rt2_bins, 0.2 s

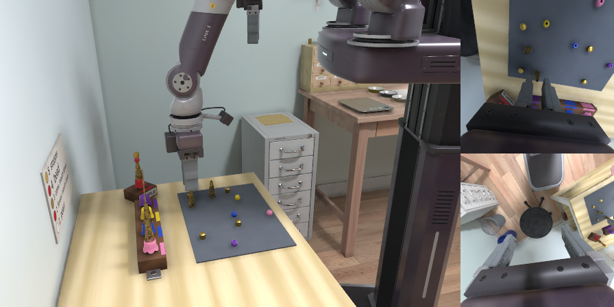R 322 -138 330, 0 0 -100, 0 100 0, 94. L 444 244 65, 0 0 -100, -34 94 0, 21. Base. Camera 285 980 431, 9 -92 -37, -100 -9 -2

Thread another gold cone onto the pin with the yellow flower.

0 128 128 128 128 128 128 0 128 127 124 128 128 128 198 128 128 128
